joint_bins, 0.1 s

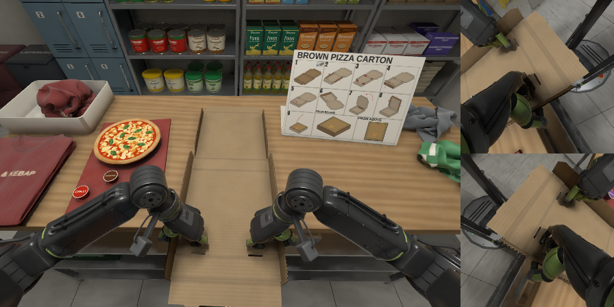R joints 29 35 -51 126 58 -99 -19, 279 -114 14, -9 -37 -92, 0 93 -37, 26, tips 17 19 106, 16 77 109, 6 44 74, -10 40 66, -22 39 59. L joints 30 38 -51 125 61 -96 -24, 287 129 14, -7 37 -93, 5 93 37, 26, tips 16 -20 106, 16 -78 109, 6 -44 74, -10 -40 66, -21 -39 60. Torso joints 431. Base. Head 0 49. Camera 101 0 578, 66 0 -75, 0 -100 0

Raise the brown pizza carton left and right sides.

130 128 129 125 125 130 128 64 128 128 128 128 127 127 128 128 128 128 128 128 128 128 128 130 126 128 125 122 130 130 62 128 128 128 128 128 128 128 128 128 128 128 128 128 128 128 128 128 128 128 128 128
